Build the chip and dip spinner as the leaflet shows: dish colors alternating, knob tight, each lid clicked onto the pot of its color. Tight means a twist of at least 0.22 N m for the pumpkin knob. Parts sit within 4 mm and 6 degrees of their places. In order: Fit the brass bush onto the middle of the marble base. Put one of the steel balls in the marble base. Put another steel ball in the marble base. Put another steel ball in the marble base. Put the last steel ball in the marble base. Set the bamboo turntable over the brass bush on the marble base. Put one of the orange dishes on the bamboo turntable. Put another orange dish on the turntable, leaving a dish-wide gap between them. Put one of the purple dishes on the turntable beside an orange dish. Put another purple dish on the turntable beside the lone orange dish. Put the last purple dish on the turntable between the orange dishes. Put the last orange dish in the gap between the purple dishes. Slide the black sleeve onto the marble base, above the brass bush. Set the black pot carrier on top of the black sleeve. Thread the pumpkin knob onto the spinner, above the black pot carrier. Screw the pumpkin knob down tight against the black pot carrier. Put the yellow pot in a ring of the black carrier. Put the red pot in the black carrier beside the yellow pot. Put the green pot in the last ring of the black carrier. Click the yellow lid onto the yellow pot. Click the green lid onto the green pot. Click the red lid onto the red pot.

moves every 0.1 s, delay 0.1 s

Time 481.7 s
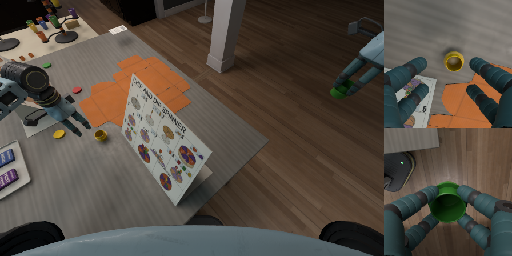C557 R606573333500600500582500557019t519483630i519518631m481518631r481482630e622547264 L395622333500600500418500557047t519532631i519468631m481468631r481532631e378565259 E500557

Ri502477490m502477489r502523490
Ri502477490m502477489r502523490
Ri502477490m502477489r502523490
Ri502477490m502477489r502523490
Ri502477490m502477489r502523490
Ri502477490m502477489r502523490 L500500499
Ri502477490m502477489r502523490 L501509504
Ri502477490m502477489r502523490 L503523512500499500500
Ri502477490m502477489r502523490 L505540521
Ri502477490m502477489r502523490 L507553528500499500500
Ri502477490m502477489r502523490 L506555525500499500500
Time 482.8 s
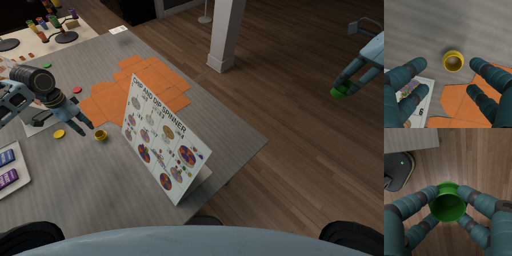C557 R606573333500600500582500557019t519483630i519518631m481518631r481482630e622547264 L396628337500600500417500556047t519532631i519468631m481468631r481532631e380568262 E500557

Ri502477490m502477489r502523490 L505550516
Ri502477490m502477489r502523490 L503535507
Ri502477490m501477489r501523490 L501520501
Ri502477490m501477489r501523490
Ri502477490m501477489r501523490
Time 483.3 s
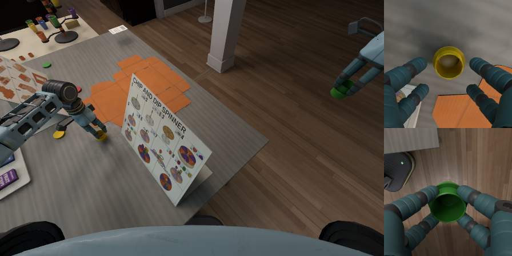C557 R606573333500600500582500557019t519483630i519518631m481518631r481482630e622547264 L398645343500600499417501556047t519532631i519468631m481468631r481532631e387577268 E500557

Ri502477490m501477489r501523490
Ri502477490m501477489r501523490
Ri501477490m501477489r501523490
Ri501477490m501477489r501523490
Ri501477490m501477489r501523490 L499499499
Ri501477490m501477489r501523490
Ri501477490m501477489r501523490
Ri501477490m501477489r501523490
Ri501477490m501477489r501523490
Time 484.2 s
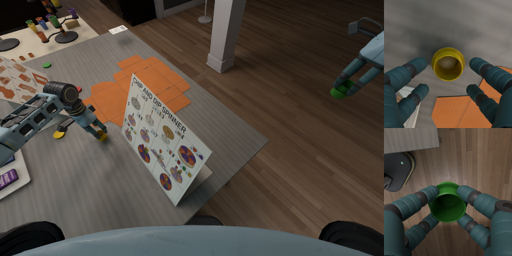C557 R606573333500600500582500557019t519483630i519518631m481518631r481482630e622547264 L398646343500600500417500556047t519532631i519468631m481468631r481532631e387577269 E500557

Ri501477490m501477489r501523490
Ri501477490m501477489r501523490
Ri501477490m501477489r501523490 L500501499
Ri501477490m501477489r501523490 L500508499
Ri501477490m501477489r501523490 L500515499
Ri501477490m501477489r501523490 L500520499
Ri501477490m501477489r501523490 L500519499
Ri501477490m501477489r501523490 L499513499
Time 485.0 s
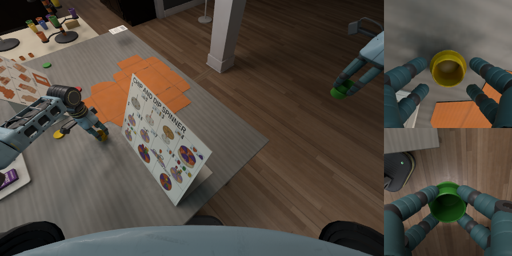C557 R606573333500600500582500557019t519483630i519518631m481518631r481482630e622547264 L398650343500600499417501556047t519532631i519468631m481468631r481532631e388578269 E500557

Ri501477490m501477489r501523490
Ri501477490m501476489r501523490
Ri501477490m501476489r501523490
Ri501477490m501477489r501523490
Ri501477490m501477489r501523490 Lt500497500i500502500m500502500r500498500
Ri501477490m501477489r501523490 Lt500495500i500505500m500505500r500495500
Ri501477490m501476489r501523490 Lt500495500
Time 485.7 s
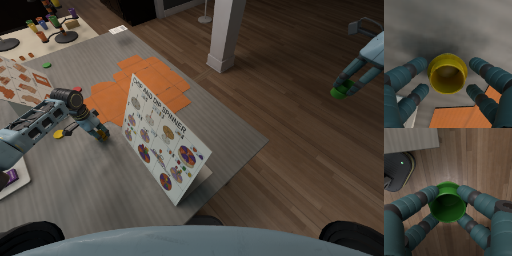C557 R606573333500600500582500557019t519483630i519518631m481518631r481482630e622547264 L397653343500600499417500556046t519531631i519469631m481468631r481531631e389579269 E500557

Ri501477490m501476489r501523490 Lt500495500i500505500m500505500r500495500
Ri501477490m501476489r501523490 Lt500495500i500505500m500505500r500495500
Ri501477490m501477489r501523490 Lt500495500i500505500m500505500r500495500
Ri501477490m501477489r501523490 Lt500495500i500505500m500505500r500495500
Ri501477490m501476489r501523490 Lt500495500i500505500m500505500r500495500
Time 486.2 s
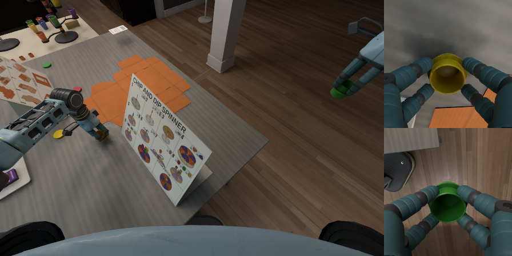C557 R606573333500600500582500557019t519483630i519518631m481518631r481482630e622547264 L397653343500600500417500556031t519523631i519476631m481476631r481524631e389579269 E500557

Ri501477490m501476489r501523490 Lt500495500i500505500m500505500r500495500
Ri501477490m501476489r501523490 Lt500495500i500505500m500505500r500495500
Ri501477490m501476489r501523490 Lt500499500i500501500m500502500r500498500
Ri501477490m501476489r501523490 Lt500495498i500508498m500508498r500493498
Ri501477490m501476489r501523490 Lt500489495i500517493m500517493r500484493
Ri501477490m501476489r501523490 Lt500483493i500526489m500525489r500476489
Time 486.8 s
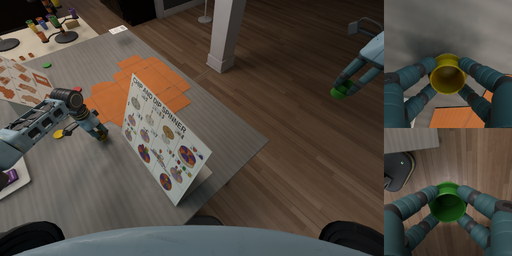C557 R606573333500600500582500557019t519483630i519518631m481518631r481482630e622547264 L397653343500600500417500556022t519518631i519480631m481480631r481520631e389579269 E500557

Ri501477490m501476489r501523490 Li500524489
Ri501477490m501476489r501523490
Ri501477490m501476489r501523490 Lt499486495
Ri501477490m501476489r501523490
Ri501477490m501476489r501523490
R500490499i501477490m501476489r501523490 L500491499
R500478499i501477490m501476489r501523490e496491506 L500479499
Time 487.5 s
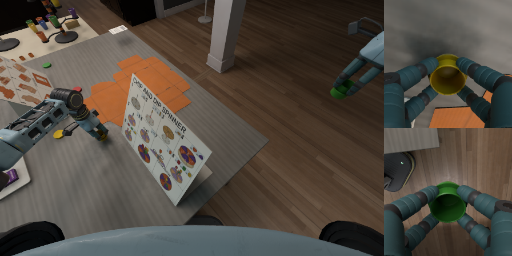C557 R606573333500600500582500557019t519483630i519518631m481518631r481482630e622547264 L397653343500600499417500556019t519516630i519482631m481482631r481518630e389579269 E500557

R499464499i501477490m501476489r501523490e495477507 L504464498
R499454499i501477490m501476489r501523490e494465506 L508452496
R500452498i501477490m501476489r501523490e493459504 L520446492500499500500
R500457498i501477490m501476489r501523490e493462500 L533443487500498500500
R501470498i501477490m501476489r501523490e494472500 L545444483
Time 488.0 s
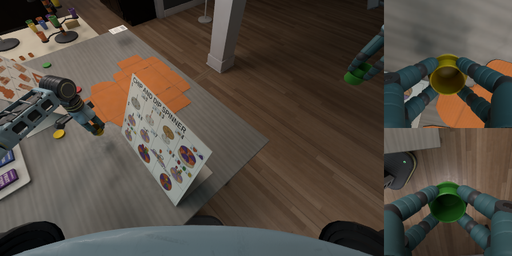C557 R605559333500600500582500557019t519483630i519518631m481518631r481482630e621539266 L401638342500600500417500555019t519516630i519482631m481482631r481518630e386575267 E500557

Ri501477490m501476489r501523490 L550445482500497499500
Ri501477490m501476489r501523490 L552445481499497499500
Ri501477490m501476489r501523490 L553446482499497499500
R500499499i501477490m501476489r501523490 L551447482
Rt499514495i501477490m501476489r501523490 L548450483499498499500e509493520
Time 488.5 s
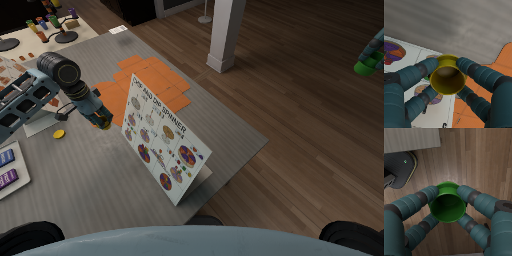C557 R606553333500600500582500557019t519483630i519518631m481518631r481482630e619532265 L421616335500600501415499552019t519516630i519482631m481482631r481518630e384571268 E500557

Ri501477490m501476489r501523490 L541456485e508489520
Ri501477490m501476489r501523490 L534464487499498500500e506485518
Ri501477490m501476489r501523490 L522476491e505488514
Ri501477490m501476489r501523490 L512487494
Ri501478491m501477490r501522491 L505495497
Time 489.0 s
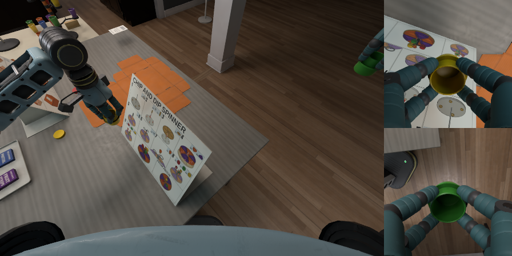C557 R606553333500600500582500557019t519482630i519518631m481518631r481482630e619532265 L435601331499600500414499550019t519516630i519482631m481482631r481518630e386567274 E500557

Rt499510497i501484494m501483493r501516494
Ri501484494m501483493r501516494 L500499499500500499500
Ri501484494m501483493r501516494
Ri501484494m501483493r501516494
Ri501484494m501483493r501516494
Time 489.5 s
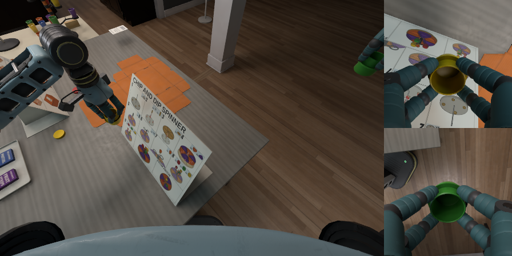C557 R606553333500600500582500557020t519482631i519518631m481518631r481482631e619532265 L435600330500600500413500550019t519516630i519482631m481482631r481518630e387566275 E500557

Ri501484494m501483493r501516494
R498499498i501484494m501483493r501516494
R498498498i501484494m501483493r501516494
Ri501484494m501483493r501516494
Ri501484494m501483493r501516494
Ri501484494m501483493r501516494
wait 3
B497501499
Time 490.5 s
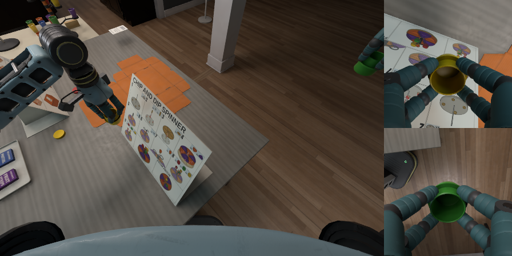C557 R605553333500600500582500557020t519482631i519518631m481518631r481482631e619532265 L435600330500600500413500550019t519516630i519482631m481482631r481518630e387566275 E500557

B492503499
B486506498
B481508497
B476510495
B471511495
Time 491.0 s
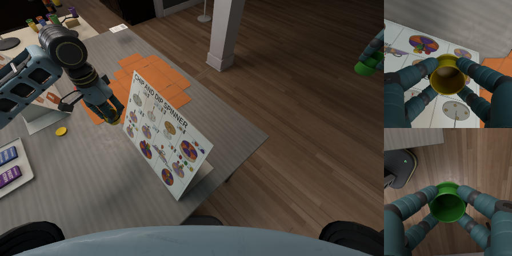C557 R605553333500600500582500557020t519482631i519518631m481518631r481482631e620532266 L435600330500600500413500550019t519516630i519482631m481482631r481518630e387566275 E500557

B466513494
B461515493
B456517492
B452519492
B449521491
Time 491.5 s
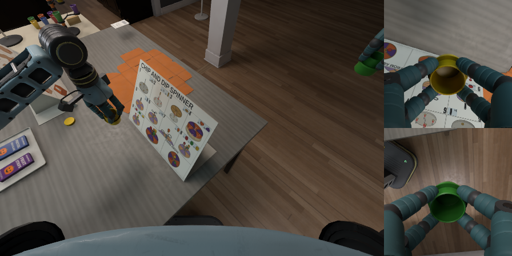C557 R605553333500600500582500557020t519482631i519518631m481518631r481482631e620532267 L435600330500600500413500550019t519516630i519482631m481482631r481518630e387566276 E500557

B445522491
B441523490
B438525489
B436526488
B433527489
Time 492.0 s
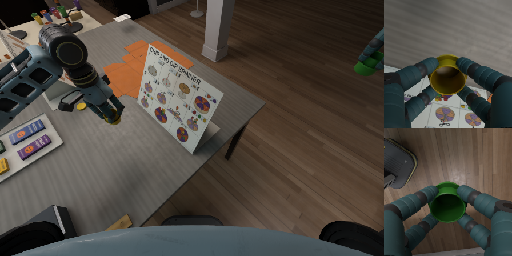C557 R605553333500600500582500557020t519482631i519518631m481518631r481482631e620532269 L435600330500600500413500550019t519516630i519482631m481482631r481518630e387566277 E500557

B431527488
B430528488
Lt499487495i501524489m501523489r501478490 B429529487
B427530487
B426530487
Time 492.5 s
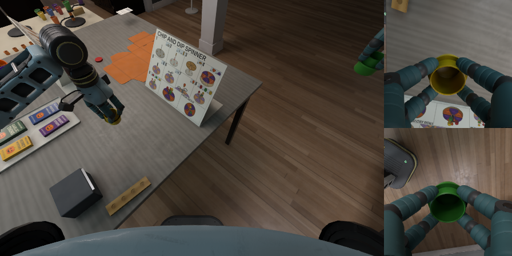C557 R605553333500600500582500557020t519482631i519518631m481518631r481482631e621532270 L435600330500600500413500550019t519516630i519482631m481482630r481518630e388566278 E500557

B427529488
B427529488
B428529487
B429529487
B431528488
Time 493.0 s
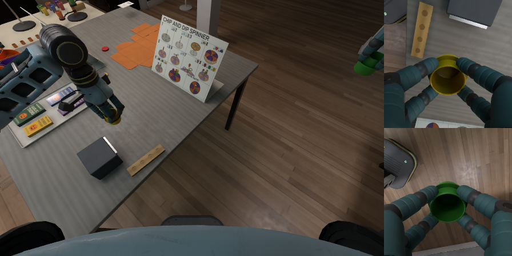C557 R605553333500600500582500557020t519482631i519518631m481518631r481482631e621532270 L435600330500600500413500550019t519516630i519482631m481482630r481518630e388566278 E500557

B432527489
B434526489
B437525489
B440524489
B443523490
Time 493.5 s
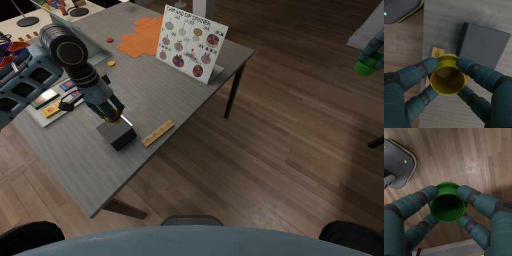C557 R605553333500600501582500557020t519482631i519518631m481518631r481482631e621532270 L435600331500600500413500550019t519516630i519482631m481482630r481518630e388566278 E500557

B447522491
B451520491
B455518492
B459516493
B464514494
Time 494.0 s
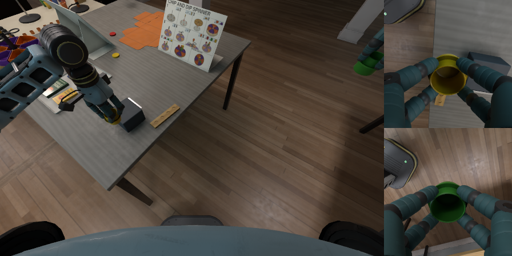C557 R605553333500600501582500557020t519482631i519518631m481518631r481482631e620532268 L436600331500600500413500550019t519516630i519482631m481482630r481518630e388566277 E500557

B469512494
B474510495
B478509496
B484507497
B489504498
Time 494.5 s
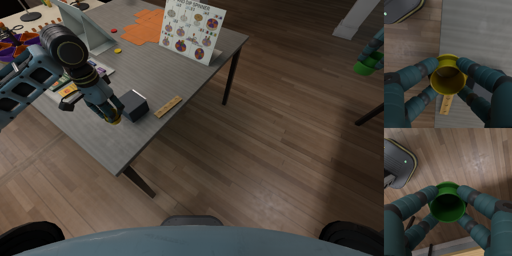C557 R605553333500600500582500557020t519482631i519518631m481518631r481482631e620532267 L435600331500600500413500550019t519516630i519482631m481482630r481518630e387566276 E500557

hold
B499503500
B501509501
B501516502
B501524502
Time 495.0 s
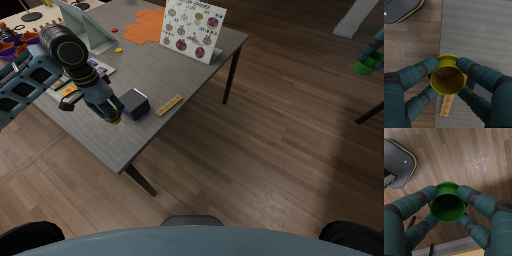C557 R605554333499600500582501557020t519482631i519518631m481518631r481482631e619532265 L435600330500600500413500550019t519516630i519482631m481482630r481518630e386566275 E500557

B501532503
B502540504
B502547504
B503553504
B503558505
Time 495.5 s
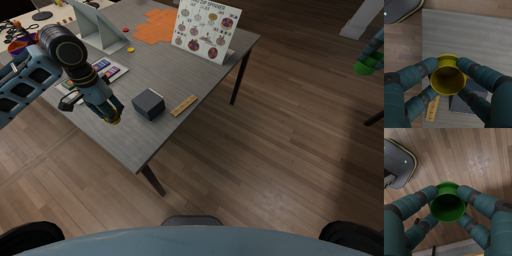C557 R605553333500600500582500557020t519482631i519518631m481518631r481482631e622532265 L435600330500600500413500550019t519516630i519482631m481482630r481518630e389566275 E500557

B503563506
Rt500511496i500485495m500484494 B503567506
B503570506
B503572506
B503573507
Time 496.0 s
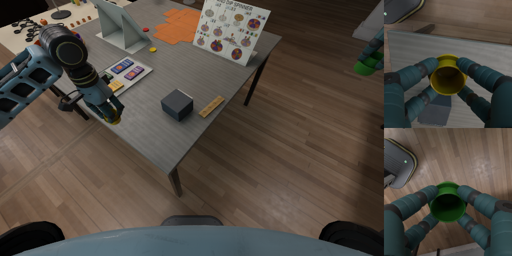C557 R605553333500600500582500557020t519482630i519518631m481518631r481482631e623532265 L435600330500600500413500550019t519516630i519482631m481482630r481518630e390566275 E500557

B503573507
B503573507
B503572506
B504570506
B503566506
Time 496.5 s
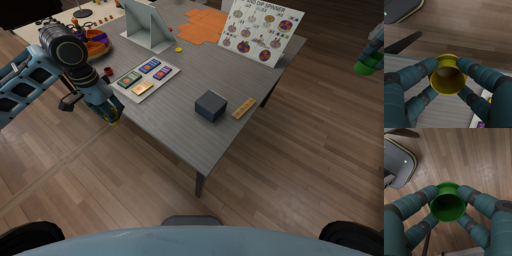C557 R605553333500600500582500557020t519482630i519518631m481518631r481482631e623532265 L436600330500600500413500550019t519516630i519482631m481482630r481518630e391566275 E500557

B503562506
B503557505
B503552504
B502545504
B502538503
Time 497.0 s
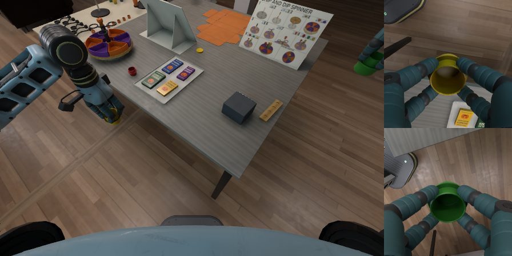C557 R605553333500600500582500557020t519482630i519518631m481518631r481482631e623532265 L436601330500600500413501550019t519516630i519482631m481482630r481518630e390566275 E500557

B501531503
B501524502
B501516502
hold
hold
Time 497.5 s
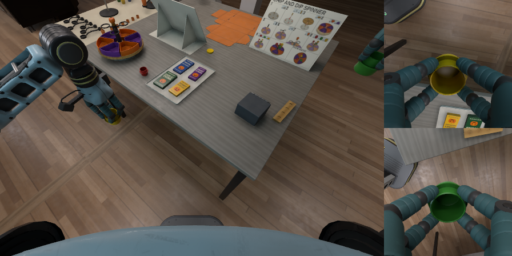C557 R605553333500600500582500557020t519482630i519518631m481518631r481482631e621532265 L436601330501600500413501550019t519516630i519482631m481482630r481518630e388566275 E500557

hold
hold
hold
hold
Lt499488496i501524489m501523490r501478490
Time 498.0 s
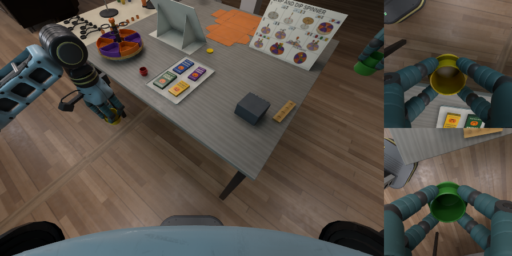C557 R605553333500600500582500557020t519482630i519518631m481518631r481482631e619532265 L435600330500600500413500550019t519516630i519482631m481482630r481518630e386566275 E500557

Li501524489m501523490r501478490
Li501524489m501523490r501477490
Li501524489m501523490r501478490
Lt499487495i501523489m501523490r501478490
Li501523489m501523490r501478490
Li501523489m501523490r501478490
Li501523489m501523490r501478490
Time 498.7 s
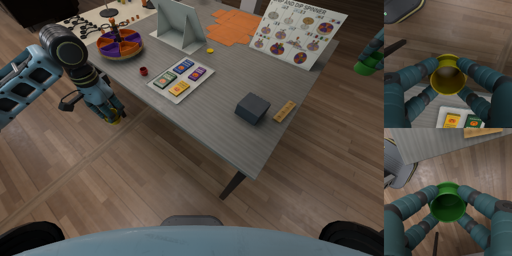C557 R605553333500600500582500557020t519482630i519518631m481518631r481482631e620532265 L435600330500600500413500550019t519517631i519482630m481482630r481518630e387566275 E500557

Li501523489m501523490r501478490
Li501523489m501523490r501478490 B503502500
Li501523489m501523490r501478490 B508504500
Li501523489m501523490r501478490 B513507500
Li501523489m501523490r501478490 B518510500
Li501523489m501523490r501478490 B522513500
Li501523489m501523490r501478490 B527515500
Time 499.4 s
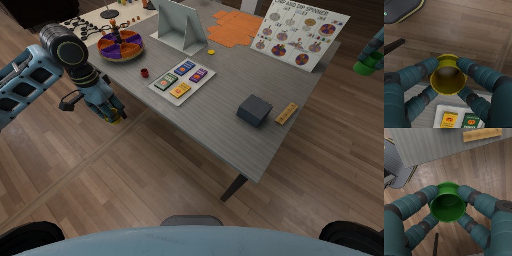C557 R605553334499600500582500557020t519482630i519518631m481518631r481482631e619532266 L435600331500600500413500550019t519517631i519482630m481482630r481518630e386566276 E500557

Li501523489m501523490r501478490 B531517501
Li501523489m501523490r501478490 B535520501
Li501523489m501523490r501478490 B539522500
Li501523489m501523490r501478490 B543524500
Li501523489m501523490r501478490 B546526500
